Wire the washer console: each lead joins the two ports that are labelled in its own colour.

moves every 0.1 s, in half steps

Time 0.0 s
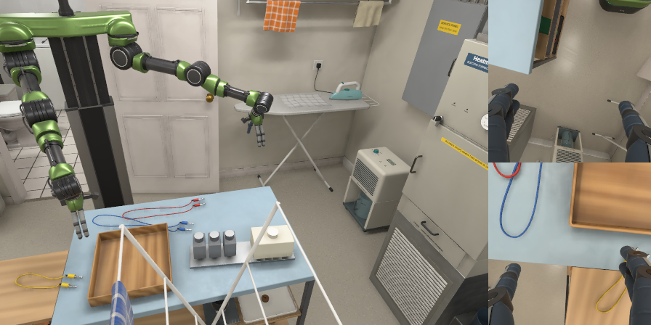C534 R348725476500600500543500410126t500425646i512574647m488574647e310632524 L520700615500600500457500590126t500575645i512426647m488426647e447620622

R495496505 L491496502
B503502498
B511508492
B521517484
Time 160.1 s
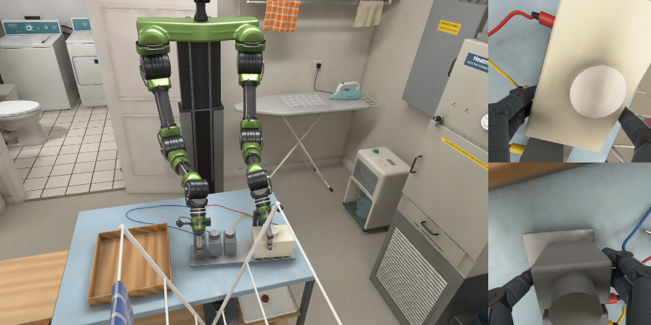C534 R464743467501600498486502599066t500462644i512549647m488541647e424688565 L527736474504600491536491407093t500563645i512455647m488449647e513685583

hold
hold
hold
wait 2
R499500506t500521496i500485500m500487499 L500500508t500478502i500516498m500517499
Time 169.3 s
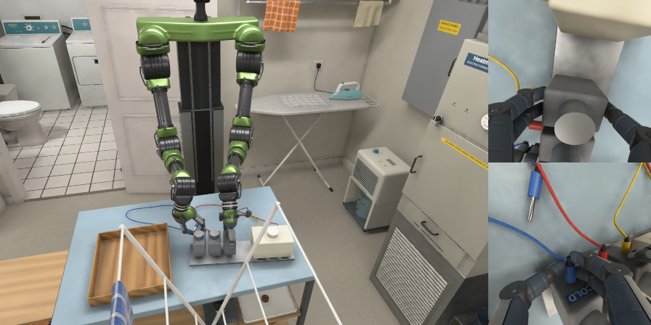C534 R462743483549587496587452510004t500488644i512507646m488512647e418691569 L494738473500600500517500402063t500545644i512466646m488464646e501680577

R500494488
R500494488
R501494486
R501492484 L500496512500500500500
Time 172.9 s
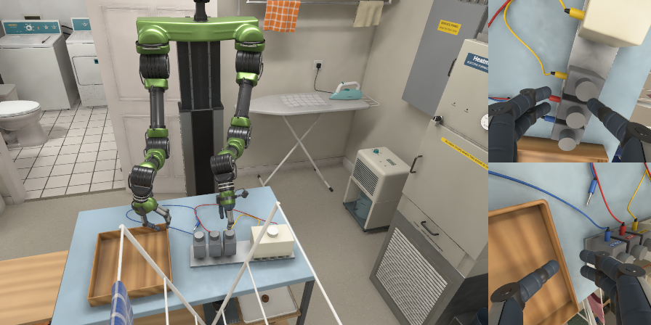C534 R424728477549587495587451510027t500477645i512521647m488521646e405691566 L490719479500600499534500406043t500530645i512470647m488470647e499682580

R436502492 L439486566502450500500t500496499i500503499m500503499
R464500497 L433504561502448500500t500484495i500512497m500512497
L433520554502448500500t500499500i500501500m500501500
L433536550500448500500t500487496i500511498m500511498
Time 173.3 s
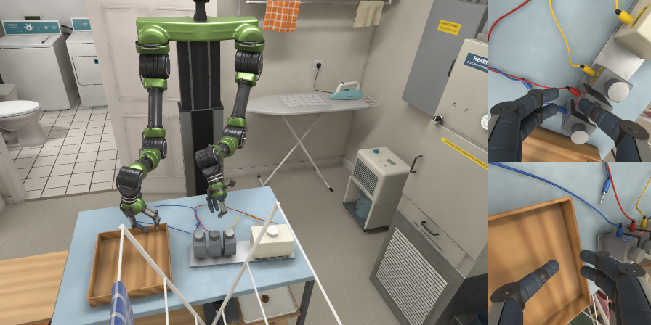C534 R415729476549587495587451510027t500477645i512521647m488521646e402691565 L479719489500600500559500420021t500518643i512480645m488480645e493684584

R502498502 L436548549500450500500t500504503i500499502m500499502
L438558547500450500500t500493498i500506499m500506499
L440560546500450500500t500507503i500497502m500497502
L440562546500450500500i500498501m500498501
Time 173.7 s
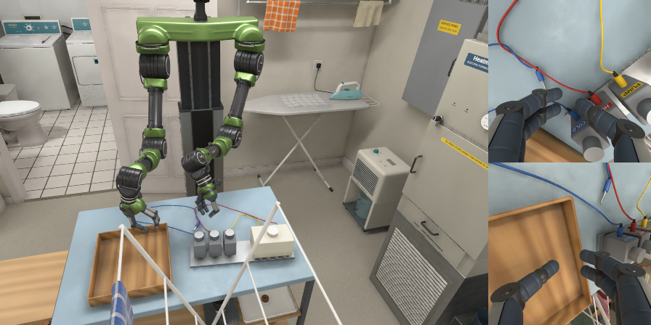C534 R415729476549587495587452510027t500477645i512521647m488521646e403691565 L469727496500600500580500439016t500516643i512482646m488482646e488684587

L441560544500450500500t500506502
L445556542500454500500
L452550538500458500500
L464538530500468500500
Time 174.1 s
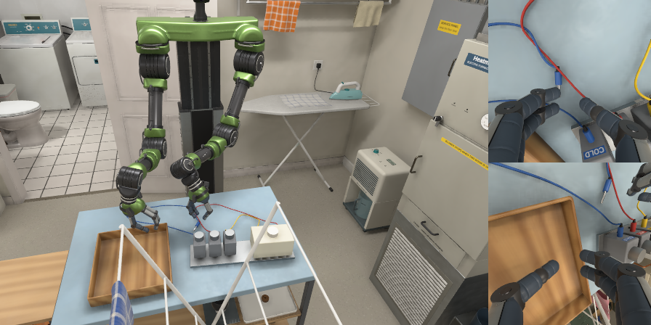C534 R415729476549587495587452510027t500477645i512521647m488521646e403691565 L460736502500600499592500460025t500522645i512480647m488480647e483683587

L474526521502478500500
L485514513502488500500
hold
hold
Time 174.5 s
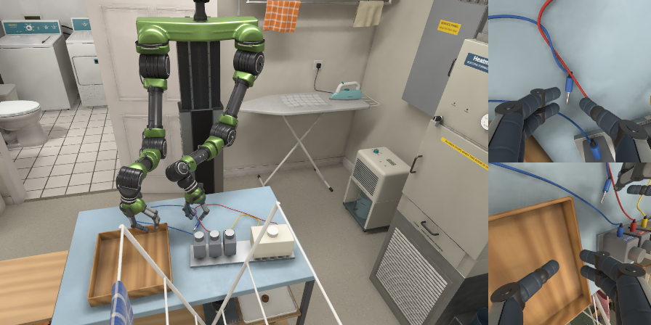C534 R415729476549587495587452510027t500477645i512521647m488521646e403691565 L456740505500600500596500472025t500522645i512480647m488480647e480682586

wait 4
R504498503
hold
hold
L497506507498502500500
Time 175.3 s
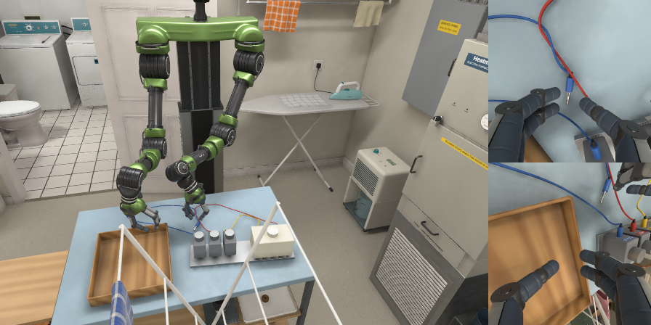C534 R415729476549587495587452510027t500477645i512521647m488521646e403691565 L456740505500600500596500472025t500522645i512480647m488480647e480682586

L491516513
L484528517498506500500
L482536519
L485540515500506502500
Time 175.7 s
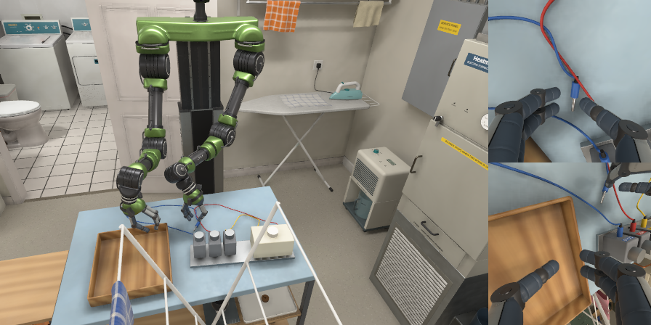C534 R415729476549587495587452510027t500477645i512521647m488521646e403691565 L453745507500600500595499469025t500522645i512480647m488480647e480682588

L494538511
L503532505
L510524502
L515518499
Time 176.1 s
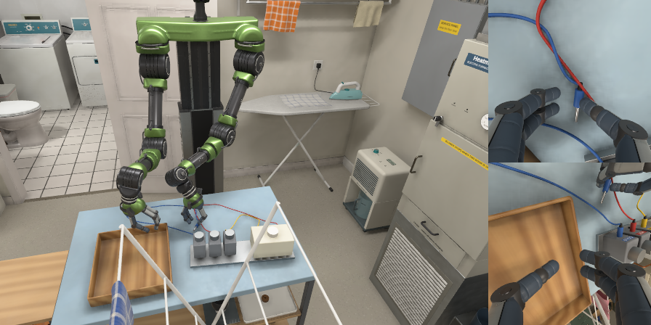C534 R415729476549587495587452510027t500477645i512521647m488521646e403691565 L453750508500600500595500468025t500522645i512480647m488480647e480683588

L517514497
L517512497
L515512497
L510510500
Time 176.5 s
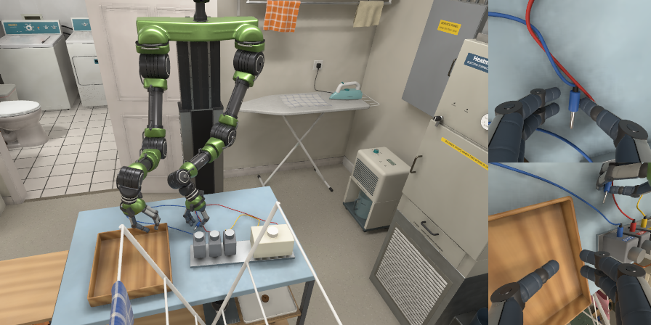C534 R415729476549587495587452510027t500477645i512521647m488521646e403691565 L456753507499600500595500468025t500522645i512480647m488480647e481683588

L506506501
Lt500501500
L502504502t500496500i500504500m500505500
Li500505500
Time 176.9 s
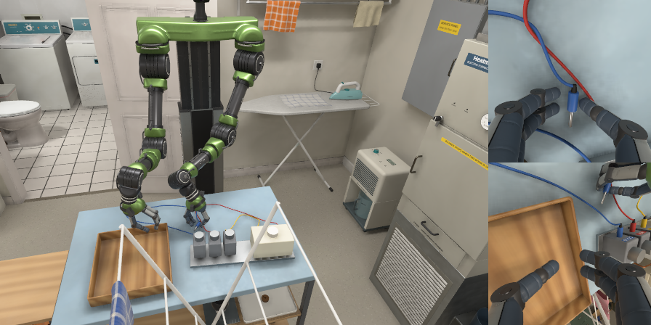C534 R415729476549587495587452510027t500477645i512521647m488521646e403691565 L456753507499600499595500468023t500520645i512480647m488481647e481683588

Lm500505500
Lt500496500i500505500m500506500
Lt500496500i500505500m500505500
Lt500496500i500505500m500505500
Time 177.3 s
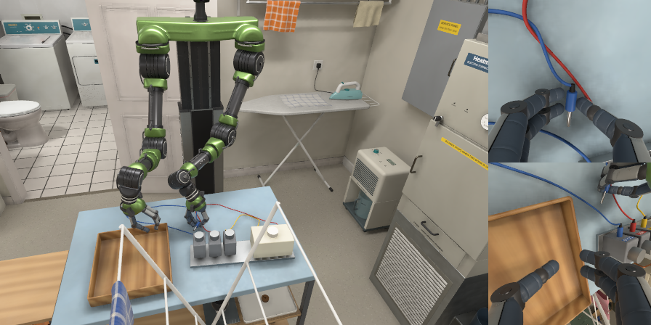C534 R415729476549587495587452510027t500477645i512521647m488521646e403691565 L456753507500600499595500468013t500517645i512486647m488487647e481683587

Lt500495500i500505500m500506500
Li500505500m500506500
Lt500499500i500501500m500501500
Lt500491497i500507497m500508497
Lt500483493i500513495m500513494
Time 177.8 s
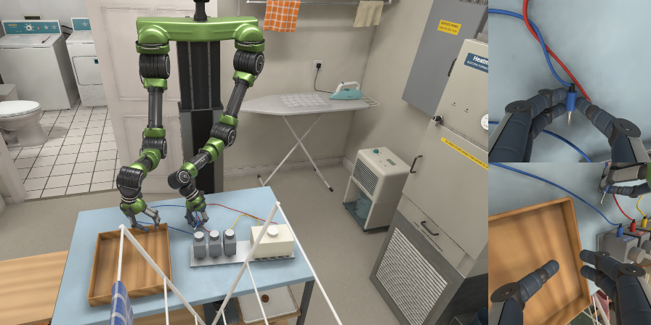C534 R415729476549587495587452510027t500477645i512521647m488521646e403691565 L456753507500600499595500468010t500516646i512488647m488489647e481683587

Lt500478490i500517493m500518492
Lt500479490
Li500516493
hold
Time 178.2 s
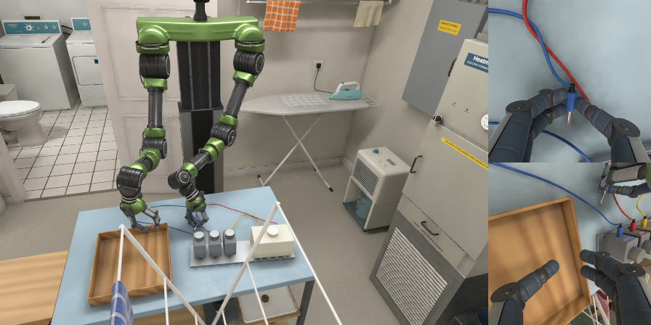C534 R415729476549587495587452510027t500477645i512521647m488521646e403691565 L456753507499600499595500468007t500514645i512489647m488490647e481683587

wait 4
L501498504
L503492505
L503476505
L501460504
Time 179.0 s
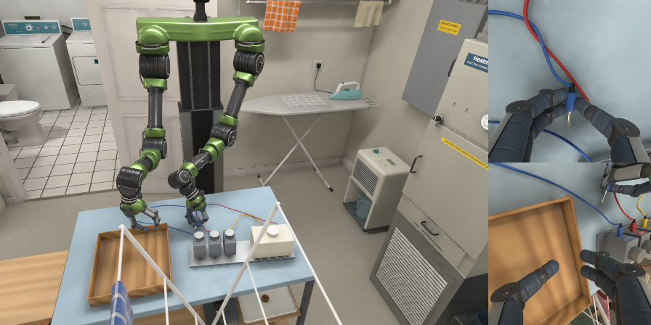C534 R415729476549587495587452510027t500477645i512521647m488521646e403691565 L456751507499600500595500468007t500514645i512489647m488489647e481683588

L501450504
L502448502
L502458502
L502468502
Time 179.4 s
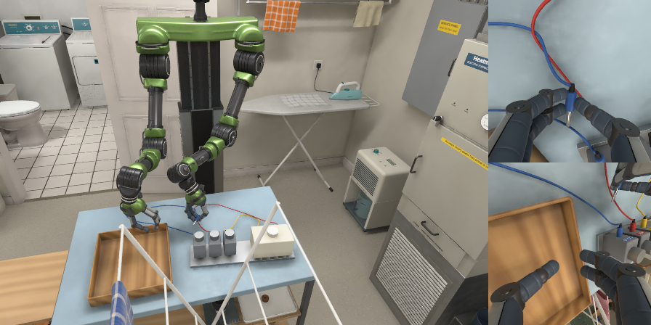C534 R415729476549587495587452510027t500477645i512521647m488521646e403691565 L456744507499600499595500468007t500514645i512489647m488489647e482684589

L502482502
hold
hold
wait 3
R512494502498496502500 L512494502500498500500
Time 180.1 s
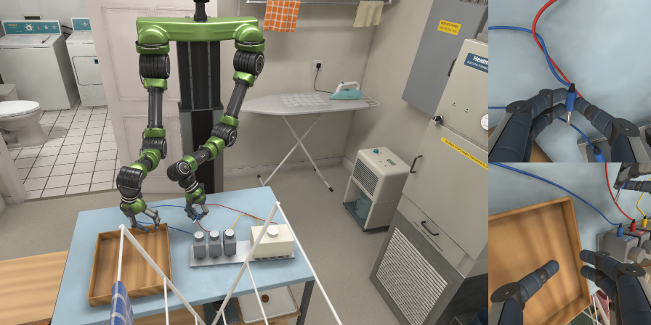C534 R415729476549587495587452510027t500477645i512521647m488521646e403691565 L456742507499600500595500468007t500514645i512489647m488489647e482684589

R526488503498490502500 L528490503500496500500
R555480502495480503500 L554482504500492500500
R579470501493472503500 L580476505500488502500
R607462502491464502500 L607468504499484504500
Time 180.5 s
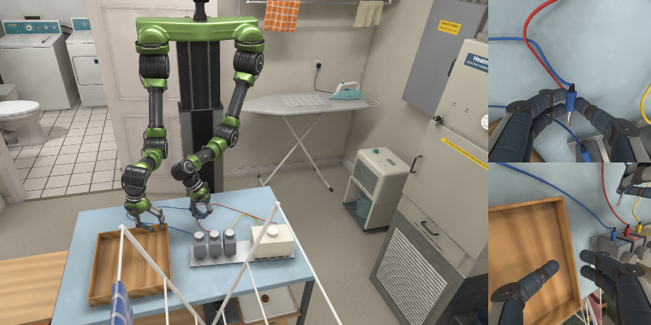C534 R422727476548588498586453519027t500477645i512521647m488521646e405691564 L462740507499600500596500472007t500514645i512489647m488489647e485686590

R624456501489458504500 L626464504501480504500
R634452501489454504500 L638462504501478504500
R638452500487452504500 L639464506501476504500
R640456502487452502500 L642470505499476504500
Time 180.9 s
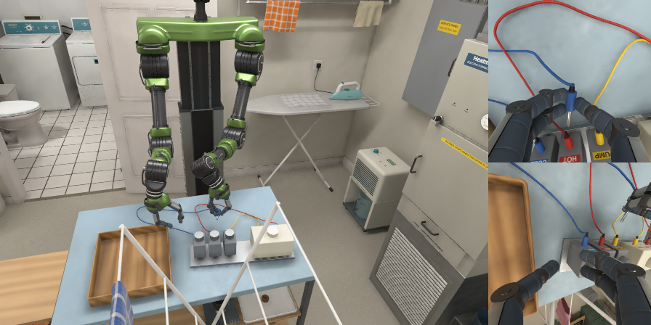C534 R442720476546589504580457541027t500477645i512521647m488521646e413688562 L483734507496600500598503483007t500514645i512489647m488489647e494689592

R642460503488450500500 L641478507499478504500
R642468503488450500500 L644486505499478504500
R644472503488450498500 L644494505499478504500
R644480503488452498500 L644506505502478502500
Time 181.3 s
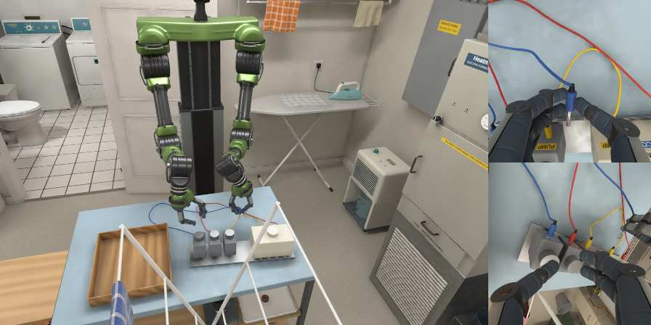C534 R465714476543589511565461565027t500477645i512521647m488521646e422684558 L506732508494600499600506495007t500514645i512489647m488489647e503691594

R642484503488452498500 L640516502500478502500
R634492501488456498500 L625526497500480502500
R622500501489460496500 L606534488500482502500
R595514502493470497500 L577536478500486502500
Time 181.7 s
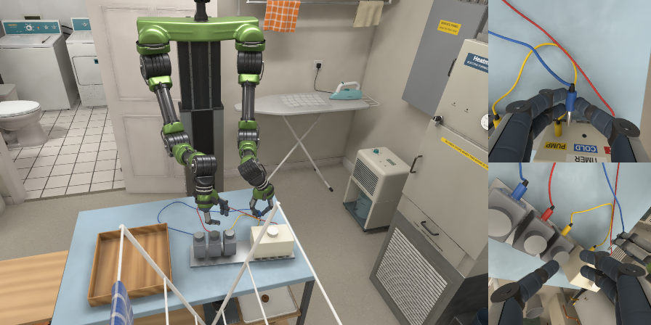C534 R487713476541590516546464581027t500477645i512521647m488521646e432678555 L527735507492600498599508507007t500514645i512489647m488489647e511691593

R567522503494478497500 L553532469
R536524503496488497500 L528524471
R516522503 L511514476
R504514503 L503508486
